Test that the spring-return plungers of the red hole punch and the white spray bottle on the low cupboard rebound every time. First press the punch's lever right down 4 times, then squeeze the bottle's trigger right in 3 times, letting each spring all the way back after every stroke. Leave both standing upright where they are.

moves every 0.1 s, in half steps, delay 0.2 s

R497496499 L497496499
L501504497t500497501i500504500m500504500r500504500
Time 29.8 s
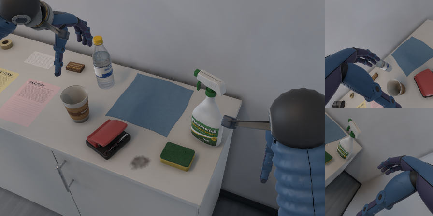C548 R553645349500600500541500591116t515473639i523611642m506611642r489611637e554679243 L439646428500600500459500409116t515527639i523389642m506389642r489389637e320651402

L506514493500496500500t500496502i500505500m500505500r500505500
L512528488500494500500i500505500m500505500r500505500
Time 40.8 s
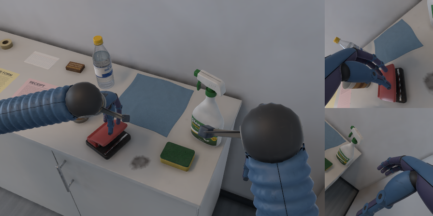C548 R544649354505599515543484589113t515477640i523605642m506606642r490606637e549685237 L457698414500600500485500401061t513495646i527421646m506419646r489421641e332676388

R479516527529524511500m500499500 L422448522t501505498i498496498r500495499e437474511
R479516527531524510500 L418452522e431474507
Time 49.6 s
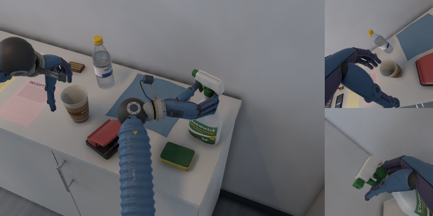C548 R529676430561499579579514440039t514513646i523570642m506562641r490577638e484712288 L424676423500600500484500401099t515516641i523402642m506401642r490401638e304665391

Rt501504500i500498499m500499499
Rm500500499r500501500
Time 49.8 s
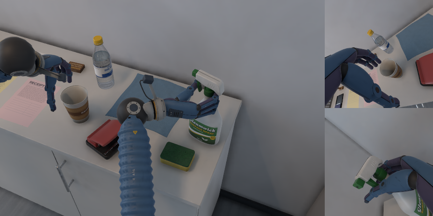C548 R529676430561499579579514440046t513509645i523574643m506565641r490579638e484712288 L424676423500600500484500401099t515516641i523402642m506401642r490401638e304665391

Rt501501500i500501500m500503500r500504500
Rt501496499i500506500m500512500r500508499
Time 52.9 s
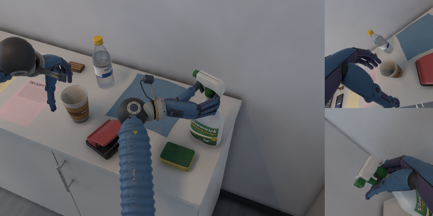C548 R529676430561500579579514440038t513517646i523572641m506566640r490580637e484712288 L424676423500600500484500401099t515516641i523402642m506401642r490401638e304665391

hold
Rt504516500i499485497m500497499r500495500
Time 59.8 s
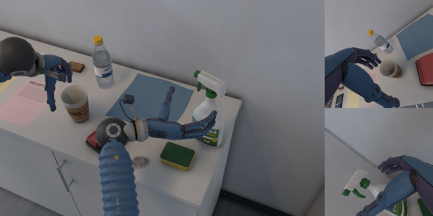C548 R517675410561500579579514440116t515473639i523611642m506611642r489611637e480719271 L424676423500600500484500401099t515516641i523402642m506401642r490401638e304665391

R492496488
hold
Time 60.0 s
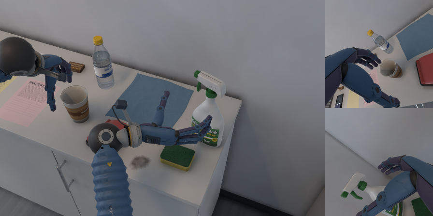C548 R513674404561500579579514440116t515473639i523611642m506611642r489611637e479720267 L424676423500600500484500401099t515516641i523402642m506401642r490401638e304665391

hold
hold
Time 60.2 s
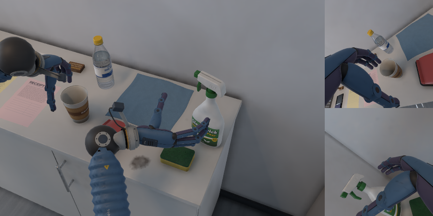C548 R512674404561500579579514440116t515473639i523611642m506611642r489611637e479720267 L424676423500600500484500401099t515516641i523402642m506401642r490401638e304665391

hold
hold
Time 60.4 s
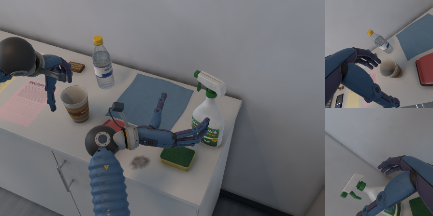C548 R512674404561500579579514440116t515473639i523611642m506611642r489611637e478720267 L424676423500600500484500401099t515516641i523402642m506401642r490401638e304665391

hold
hold
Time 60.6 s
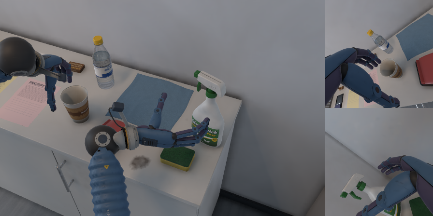C548 R512674404561500579578514440116t515473639i523611642m506611642r489611637e478720267 L424676423500600500484500401099t515516641i523402642m506401642r490401638e304665391

hold
hold
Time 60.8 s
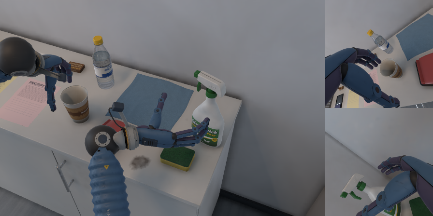C548 R512674404561500579578514440116t515473639i523611642m506611642r489611637e478720267 L424676423500600500484500401099t515516641i523402642m506401642r490401638e304665391

hold
hold
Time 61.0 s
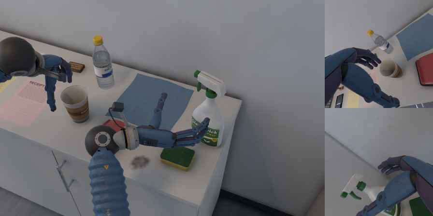C548 R512674404561500579578514440116t515473639i523611642m506611642r489611637e478720267 L424676423500600500484500401099t515516641i523402642m506401642r490401638e304665391

done
